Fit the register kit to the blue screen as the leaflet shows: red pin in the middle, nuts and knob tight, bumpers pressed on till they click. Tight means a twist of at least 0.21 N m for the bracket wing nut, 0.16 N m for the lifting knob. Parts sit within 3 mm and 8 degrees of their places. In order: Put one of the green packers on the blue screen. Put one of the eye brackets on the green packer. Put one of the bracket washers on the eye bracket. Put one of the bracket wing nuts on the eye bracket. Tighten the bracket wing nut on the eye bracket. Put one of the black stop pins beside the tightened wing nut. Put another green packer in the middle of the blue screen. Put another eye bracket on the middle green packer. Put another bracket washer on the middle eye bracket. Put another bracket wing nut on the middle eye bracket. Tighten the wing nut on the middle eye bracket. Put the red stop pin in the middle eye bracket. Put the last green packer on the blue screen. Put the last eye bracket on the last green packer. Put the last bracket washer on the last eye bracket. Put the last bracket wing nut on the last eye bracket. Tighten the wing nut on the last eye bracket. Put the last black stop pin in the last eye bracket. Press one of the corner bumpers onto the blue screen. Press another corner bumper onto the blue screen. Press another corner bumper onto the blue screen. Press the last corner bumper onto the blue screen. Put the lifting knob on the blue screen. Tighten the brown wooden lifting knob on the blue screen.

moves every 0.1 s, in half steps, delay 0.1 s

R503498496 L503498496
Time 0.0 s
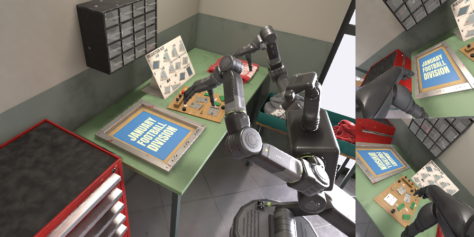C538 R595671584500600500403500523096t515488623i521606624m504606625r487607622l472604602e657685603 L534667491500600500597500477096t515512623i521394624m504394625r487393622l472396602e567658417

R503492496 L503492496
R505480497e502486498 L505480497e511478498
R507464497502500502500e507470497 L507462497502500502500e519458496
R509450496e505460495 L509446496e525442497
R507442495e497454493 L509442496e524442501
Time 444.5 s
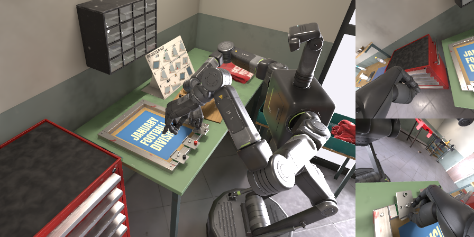C538 R538731525500600500519499402006t514531624i516560625m506543574r490540566l479539560e577657602 L509646421500600500600500499000t513452621i521455623m505449625r488449622l472412610e574642369

R504506503502584500500i500502500
R504506501500578500500t505499501
R504504501500568502500e515462509
R504502499498562502500t504496501
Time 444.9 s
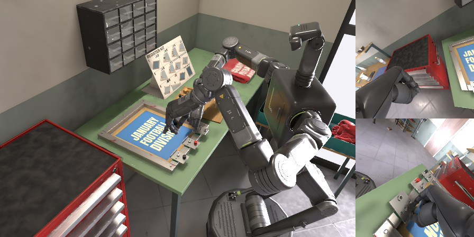C538 R538731525500600501468501405004t513534624i516562625m506544574r490540566l479539560e583652607 L509646421500600500600500499000t513452621i521455623m505449625r488449622l472412610e574641369

R506502499498560500500
R502498498498562500500t500499500
R502496500500566502500t499500500
R500496500500576502500t499501500
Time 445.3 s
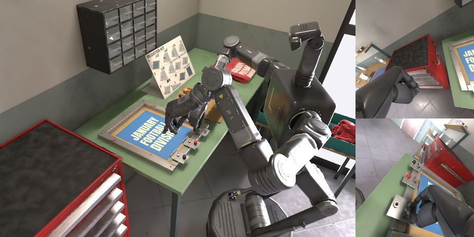C538 R539732526501600501433501425008t516530625i516562625m506544574r490540566l479539560e585651608 L509646421500600500600500499000t513452621i521455623m505449625r488449622l472412610e574641369

R500496498500584502500e483538491
R498496500500590502500
R498496498500592502500i499501500
R498498500500594502500t502503499e437530447
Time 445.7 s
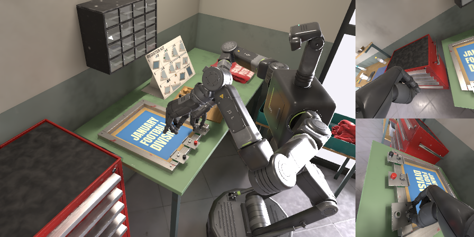C538 R539731526501600500404501471009t513528625i516560625m506544574r490540566l479539560e583659607 L509646421500600500600500499000t513452621i521455623m505449625r488449622l472412610e574642369

R498500500500592500500i498504501
R498500498502592500500t505506499i498506502
R498500498502592498500t507506499i498507502
R499500496502592498500t507505499i498508502e440532423
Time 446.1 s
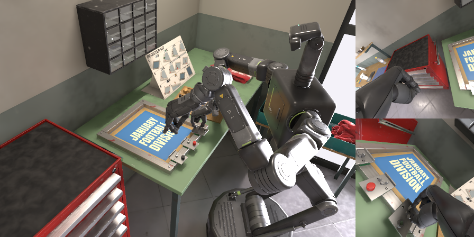C538 R539731526500600499405500531006t511530624i516559625m506543574r490540566l479539560e572665597 L509646421500600500600500499000t513452621i521455623m505449625r488449622l472412610e574642369

R498502498500592498500t508504499i498508501e442506421
R500500498502572498500i498508501e453488436
R500500500502538498500t507501500i498508501
hold
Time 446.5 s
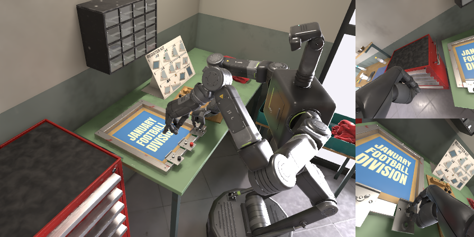C538 R539731525500600500433500574005t515533623i515563625m506544574r490540566l479539560e562668584 L509646421500600500600500499000t513452621i521455623m505449625r488449622l472412610e574642369

R500500502500502500500t505500500
Rt504499501i499504501
Rt503499501i499503501
Rt503499501 L497506507500504500500
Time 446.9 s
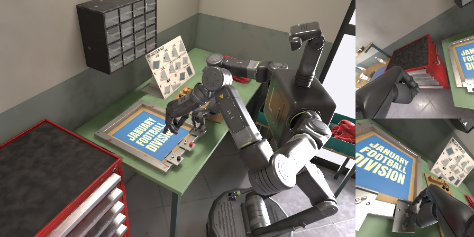C538 R539731525499600500435499576006t517533624i515564626m506544574r490540566l479539560e561667582 L509646421500600500600500499000t513452621i521455623m505449625r488449622l472412610e574641369

R500494500t502499500e496486499 L481542533500518500500
R502488500i499502500e494476497 L464580560500534500500
R500482500t501498500e493468497 L453604576500544500500
R502480498500498498500i500499499e494470499 L450606578500546500500
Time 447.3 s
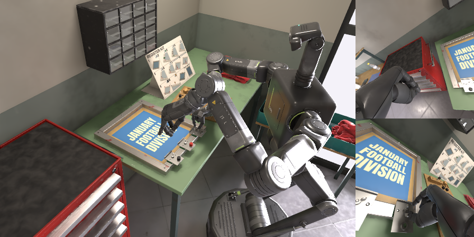C538 R539730525499600500435499576007t518532624i515566626m506544574r490540566l479539560e560665582 L505656428500600500599500485000t513452621i521455623m505449625r488449622l472412610e572645370

R502480500500488498500i500498499e501474506 L452606578500546500500
R502480498500474500500t499498501i500497500e509478518 L454606581502548502500
R502488498500456500500t498499500e517478528 L454606581502548502500
R501496496500446500500t498500500i500499500e520476532 L452606580502546502500
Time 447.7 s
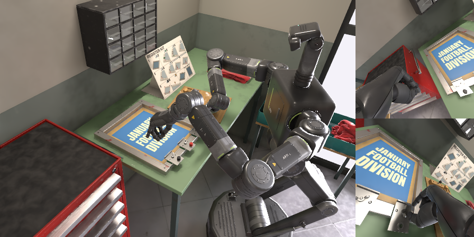C538 R538726525500600500427500569008t517530625i515563626m506543574r490540566l479539560e560660583 L495677443500600500590500455000t513452621i521455623m505449625r488449622l472412610e565655376

R501498494500438500500 L450608580500546500500
R502498492500438500500t499501500e532492545 L450608580500546500500
R502498492500438500500e538498548 L452608580502548502500
R500498492500438500500e538492546 L452606580502548502500
